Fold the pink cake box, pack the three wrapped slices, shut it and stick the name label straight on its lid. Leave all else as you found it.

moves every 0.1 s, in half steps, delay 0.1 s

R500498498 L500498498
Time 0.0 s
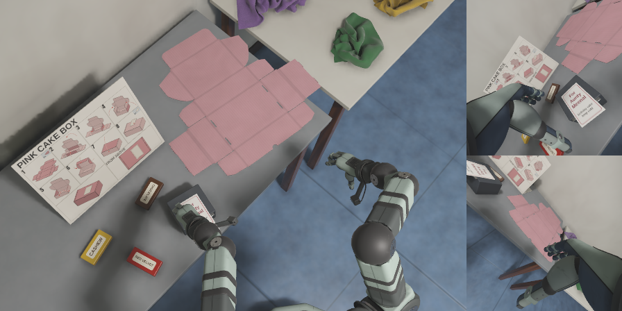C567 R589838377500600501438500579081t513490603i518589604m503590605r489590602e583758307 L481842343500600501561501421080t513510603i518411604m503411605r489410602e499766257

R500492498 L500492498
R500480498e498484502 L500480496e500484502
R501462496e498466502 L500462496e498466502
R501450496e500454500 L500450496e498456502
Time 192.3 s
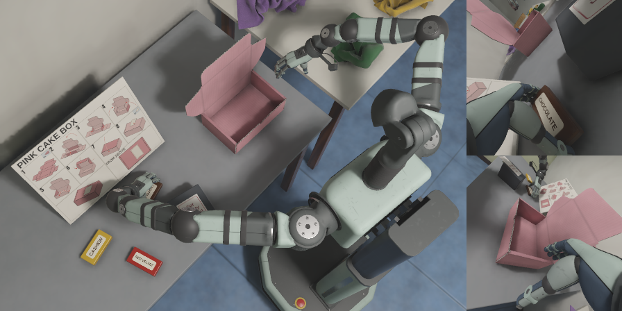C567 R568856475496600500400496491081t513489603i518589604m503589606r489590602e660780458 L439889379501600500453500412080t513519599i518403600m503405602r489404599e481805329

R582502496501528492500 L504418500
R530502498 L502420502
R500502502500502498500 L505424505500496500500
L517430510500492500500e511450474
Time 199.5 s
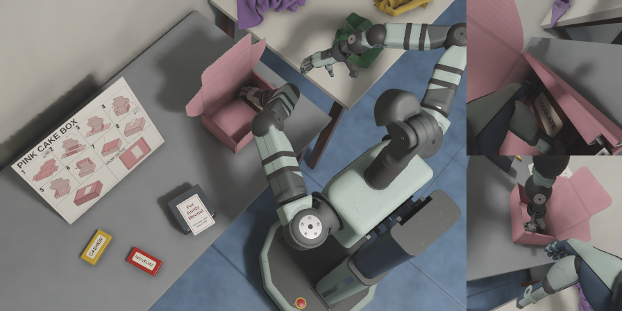C567 R582857475500600500400500509081t513489603i517589604m503589606r489590602e668781455 L533892464500600500570500429080t513527593i518395594m503395595r489394592e533802397

L500496496t500499501
L500494496
L500490498
L500484498
L500472498
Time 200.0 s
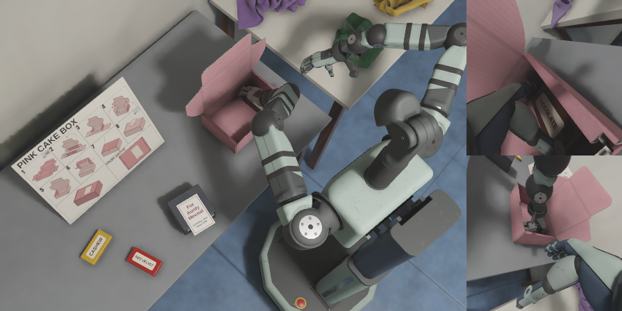C567 R582857475500600500400500509081t513489603i517589604m503589606r489590602e668781455 L533891464500600500570500429080t513526594i518395594m503395595r489394592e533800397

L500460498
L500444496
L500432496
L500422498
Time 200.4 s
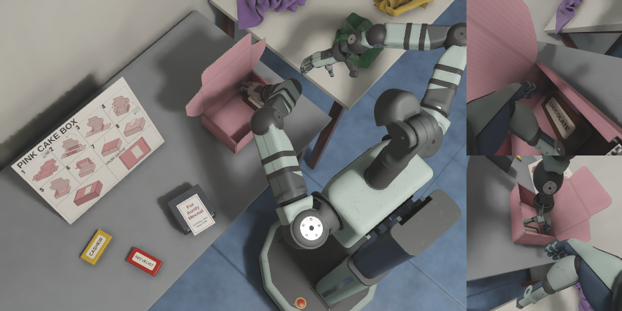C567 R582857475500600500400500509081t513489603i517589604m503589606r489590602e668781455 L533880464500600500570500429080t513526594i518395594m503395595r489394592e532792395

L500420498
L500426498
L500444496
L500468496
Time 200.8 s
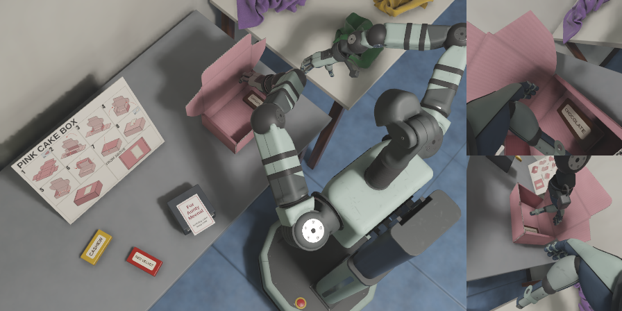C567 R582857475500600500400500509081t513489603i517589604m503589606r489590602e668781455 L533865464500600500570500429080t513526594i518395594m503395595r489394592e532783392

hold
hold
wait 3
L497500494
hold
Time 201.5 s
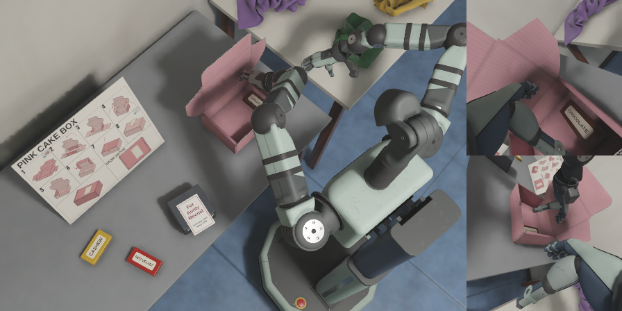C567 R582857475500600500400500509081t513489603i518589604m503589606r489590602e668781455 L533864464500600500570500429080t513526594i518395594m503395595r489394592e531782392

hold
hold
L470498453500498500500t500503497i500496498m500496497r500496497
L438498411500494500500t500504496i500495496m500494495r500494495e420474454
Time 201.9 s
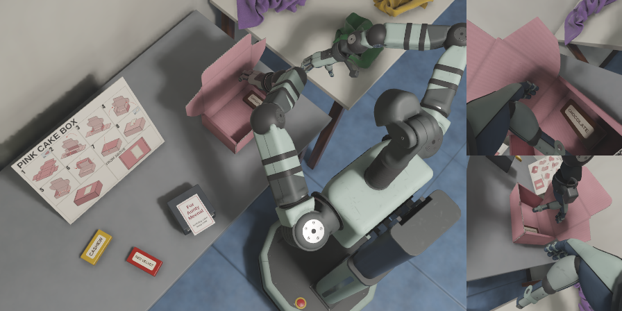C567 R582857475500600500400500509081t513489603i517589604m503589606r489590602e668781455 L533864463500600500570500429080t513526594i518395594m503395595r489394592e529781390

L422496389500494500500m500495496r500495496
L424498389500494500500t500503497
L428498392500494500500i500499499
L430498394500494500500
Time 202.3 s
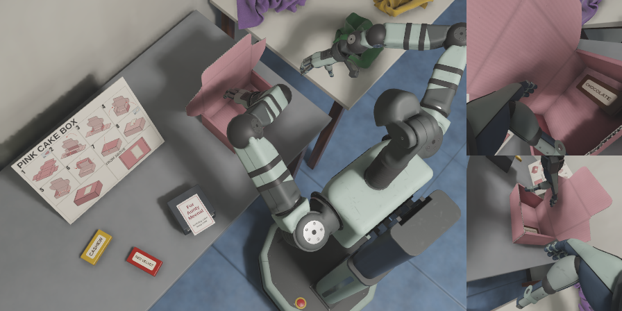C567 R582857475500600500400500509081t513489603i518589604m503589606r489590602e668781455 L517864440500600500574500432080t513531590i518390590m503390591r489389588e511774375

L428498392500492500500e429490414
L426498390498492500500e432498408
L426498390498494498500
L426498392500494498500
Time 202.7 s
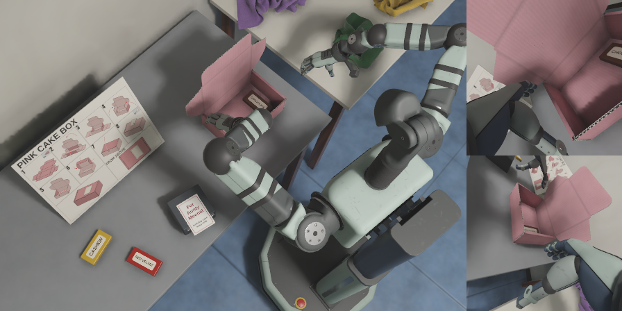C567 R582857475500600500400500509081t513489603i517589604m503589606r489590602e669782455 L503864418500600500577500436080t513531589i518390590m503390591r489389588e497773354

L428498392500494500500
L426498390498494500500
L428498392500494500500e465540353
L428498392500492500500e476560344
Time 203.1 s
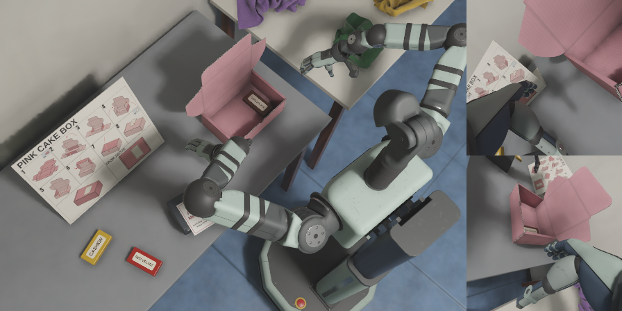C567 R582857475500600500400500509081t513489603i517589604m503589606r489590602e669782455 L487863395500600500580500439080t513531589i518390590m503390591r489389588e488777325

L428498392500492500500e494580340
L426498394500494500500e511608343
L431500398500494500500
L435500403
